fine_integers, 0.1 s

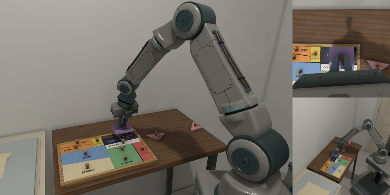R 448 -413 90, 17 -30 -94, -87 -50 0, 14. Base. Camera 340 449 554, 0 -93 -36, -100 -1 2
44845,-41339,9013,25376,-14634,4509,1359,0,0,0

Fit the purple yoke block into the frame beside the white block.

48610,-39872,8407,25428,-14556,4648,0,2,-1,4
